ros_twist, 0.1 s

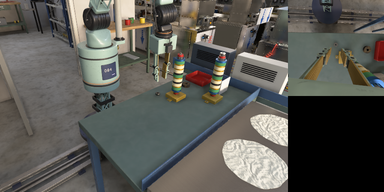R 584 66 147, -10 10 -99, 14 99 9, 45. Camera 1252 -670 609, -63 58 -52, 67 74 2

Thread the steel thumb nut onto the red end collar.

twist: {linear: {x: -0.047, y: 0.023, z: -0.104}, angular: {x: -0.17, y: -0.20, z: 0.64}}
gripper: {position: 0.045}
